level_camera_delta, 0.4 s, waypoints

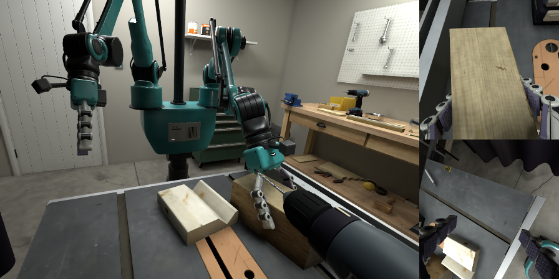R -273 211 442, 14 89 -44, -51 45 73, 116. L 188 307 391, 34 84 -42, -77 0 -63, 95. Camera 358, 2 34 94, 100 -7 0

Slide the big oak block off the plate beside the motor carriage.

R501500500 L501471499499500501490
